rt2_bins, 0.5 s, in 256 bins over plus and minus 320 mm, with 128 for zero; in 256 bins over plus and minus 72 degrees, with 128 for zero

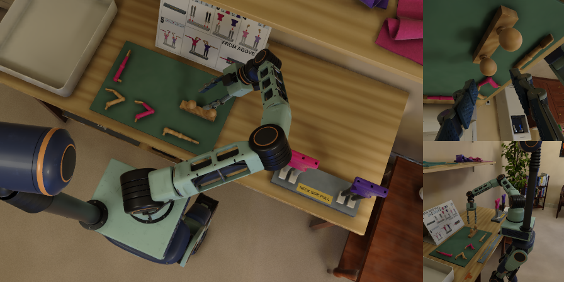R 440 -12 131, -37 57 -73, -80 -60 -6, 52. Base. Camera -48 -233 1481, 25 10 -96, 39 -92 0

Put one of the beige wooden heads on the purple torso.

0 131 137 119 126 129 138 159 128 128 128
